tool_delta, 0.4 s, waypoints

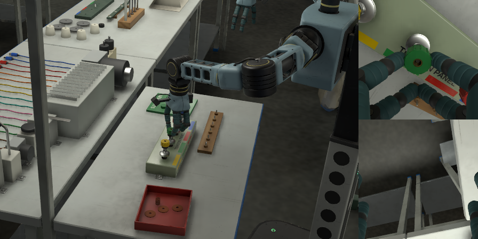R 303 696 2149, 0 100 0, -48 0 -88, 112, tips 19 -66 131, 19 66 131, -19 66 131, -19 -66 131. L 41 879 1573, 0 100 0, -38 0 93, 21, tips 19 18 131, 19 -19 131, -19 -6 127, -19 6 127. Base. Camera 981, 3 47 88, 100 -6 0

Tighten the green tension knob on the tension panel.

R500500500500500500500 L511483500500500630485t500487495i500521492m500507497r500493496 B500500500
